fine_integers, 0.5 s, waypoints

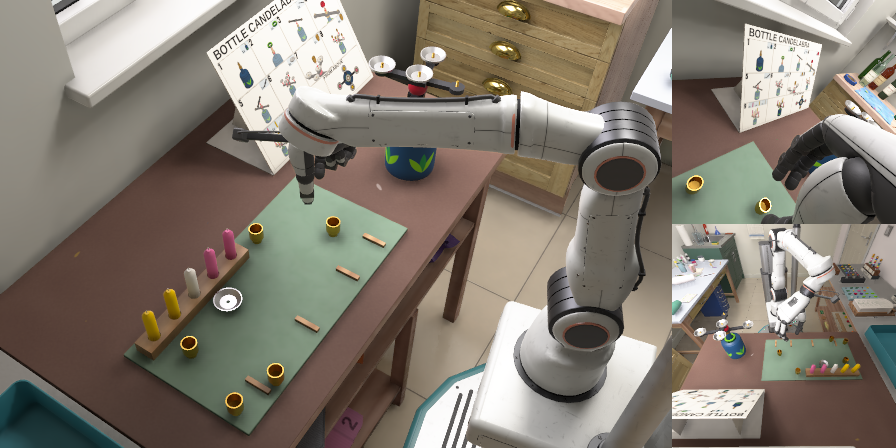R 572 -22 988, 3 1 -100, 27 -96 0, 43, tips 21 34 177, 33 99 178, 9 99 178, -14 57 93, -30 56 84. Camera 187 834 1934, 24 -62 -75, -93 -37 1
57161,-2248,98793,-31040,-4241,-415,4293,2148,3440,17658,3349,9864,17790,889,9863,17824,-1397,5707,9346,-3032,5580,8444

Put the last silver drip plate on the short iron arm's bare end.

65241,12573,89081,-31228,1471,-300,4295,2170,3441,17676,3344,9819,17840,886,9863,17829,-1397,5723,9341,-3001,5582,8454
